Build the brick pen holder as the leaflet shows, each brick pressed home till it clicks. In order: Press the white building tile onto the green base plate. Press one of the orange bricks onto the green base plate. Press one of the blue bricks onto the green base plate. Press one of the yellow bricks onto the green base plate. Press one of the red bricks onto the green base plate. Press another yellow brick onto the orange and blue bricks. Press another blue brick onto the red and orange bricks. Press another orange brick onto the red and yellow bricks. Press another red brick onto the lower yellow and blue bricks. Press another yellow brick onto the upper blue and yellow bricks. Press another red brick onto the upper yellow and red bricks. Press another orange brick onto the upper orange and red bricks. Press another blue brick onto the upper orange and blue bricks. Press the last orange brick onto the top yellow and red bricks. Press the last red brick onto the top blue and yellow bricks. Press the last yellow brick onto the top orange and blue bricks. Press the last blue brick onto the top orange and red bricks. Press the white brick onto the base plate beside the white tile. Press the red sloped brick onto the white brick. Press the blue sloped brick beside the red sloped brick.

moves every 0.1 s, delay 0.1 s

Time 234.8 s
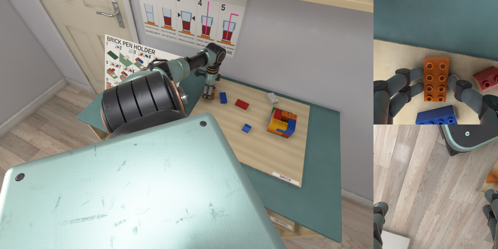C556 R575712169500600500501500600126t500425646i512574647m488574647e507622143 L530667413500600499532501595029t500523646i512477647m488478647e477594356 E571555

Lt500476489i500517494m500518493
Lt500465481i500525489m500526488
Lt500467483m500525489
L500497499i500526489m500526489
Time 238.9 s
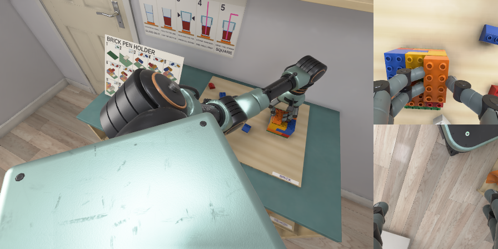C556 R575712169500600500501500600126t500425646i512574647m488574647e507622143 L601650364502600498411503545025t500521645i512479646m488479646e530605329 E571555

L499511499
L499516499499500499500
L499519500
L499519500498500499500
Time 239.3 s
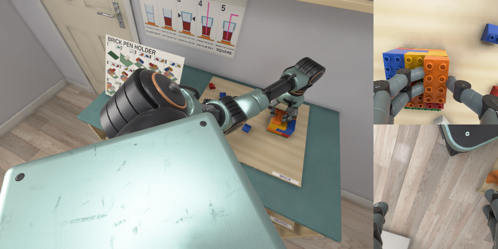C556 R576712170500600500501500600126t500425646i512574647m488574647e508622144 L602652365504600498411504545025t500521645i512479646m488479646e531605330 E571555

L499518500498500499500
hold
L499517500
hold
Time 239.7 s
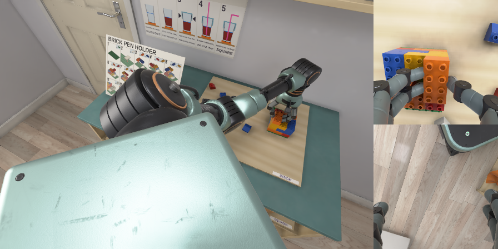C556 R576712170500600500501500600126t500425646i512574647m488574647e508622145 L602652366506600497411507545025t500521644i512479646m488479646e530606330 E571555

hold
L499510500499500502500t500483493i500513496m500513496
L499504500500500503500t500499500i500501500m500501500
L499500499500500503500t500502500i500499500m500499500
L499497499501500502500t500502500i500498500m500498500
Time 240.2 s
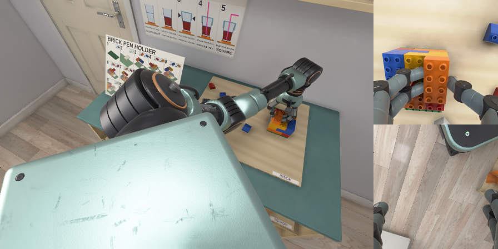C556 R576712170500600500501500600126t500425646i512574647m488574647e508622144 L602652365505600497411505545026t500522644i512478646m488479646e530605330 E571555

Lt500503500i500497500m500497500
L499494499i500497500m500497500
L498485499
L498477501500499500500t500501500i500498500m500498500
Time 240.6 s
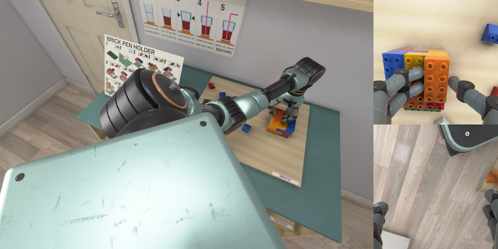C556 R575712169500600500501500600126t500425646i512574647m488574647e507622143 L601651364503600498411503545033t500526645i512475646m488476646e530605328 E571555

L495479505500494500500t500502500m500498500
L490484511500486501500
L480492521500474501500i500499500
L473498529500464501500
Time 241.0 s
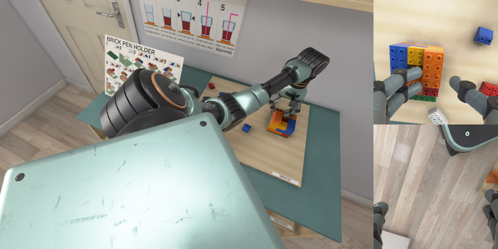C556 R575712169500600500501500600126t500425646i512574647m488574647e507622143 L599643366502600499407503536037t500528645i512474646m488473646e529604331 E571555

L469505533500459501500
L470509533500459501500
L469515534500458501500
L470519533500458501500
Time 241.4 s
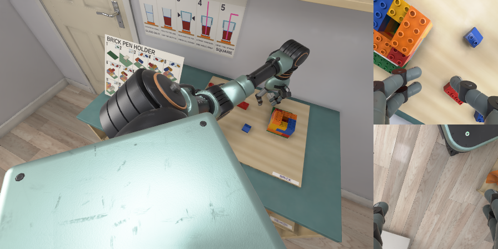C556 R575712169500600500501500600126t500425646i512574647m488574647e507622143 L587645380501600500402501480038t500528645i512473646m488473646e520603339 E571555

L471521531500459500500
L473521529500462500500
L479520522500472501500
L487516513500483501500
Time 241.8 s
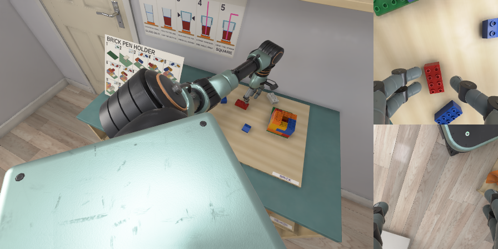C556 R575712169500600500501500600126t500425646i512574647m488574647e507622143 L575654393501600500431500428038t500528645i512473646m488473646e512602345 E571555

L494509505501492500500
hold
hold
hold
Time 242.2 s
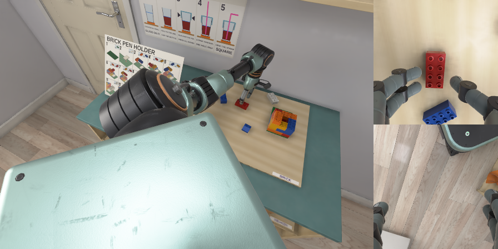C556 R575712169500600500501500600126t500425646i512574647m488574647e507622143 L571659397500600500443500418038t500528645i512473646m488473646e510602346 E571555

L499498500500500500500
hold
L500505500
L500517500
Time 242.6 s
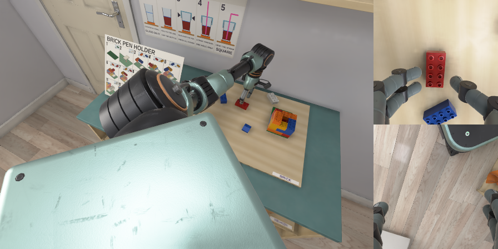C556 R575712169500600500501500600126t500425646i512574647m488574647e507622143 L571659397500600500443500418038t500528645i512473646m488473646e510601346 E571555

L500522500t500496500i500504500m500504500
L500517500
L500508499t500496501m500504501
L499502499t500496501i500504501m500504501
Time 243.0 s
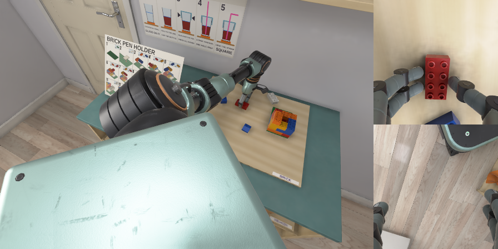C556 R575712169500600500501500600126t500425646i512574647m488574647e507622143 L572667398500600500443500418032t500525645i512476646m488476646e513602345 E571555

Lt500496500m500505500
Lt500500499i500501501m500501500
L499500499t500488496i500509497m500510497
Lt500475490i500518493m500519493
Lt500467483i500525489m500527488
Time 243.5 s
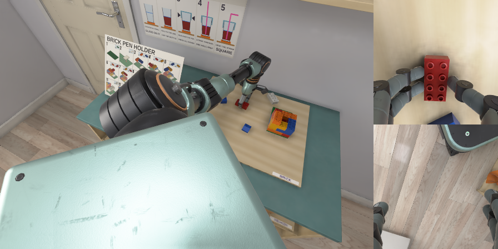C556 R575712169500600500501500600126t500425646i512574647m488574647e507622143 L572667398500600500443500418028t500523645i512478647m488478647e513602345 E571555

Lm500526489
Lt500468483i500525489m500527488
Lt500469484i500526489
L500499499
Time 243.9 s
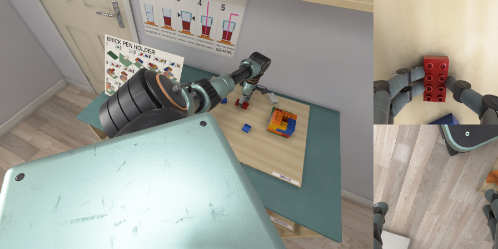C556 R575712169500600500501500600126t500425646i512574647m488574647e507622143 L572667398500600500443500418025t500521644i512479646m488479647e513602345 E571555

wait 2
L500486499
L501472498
L505462493500499500500
L511460485
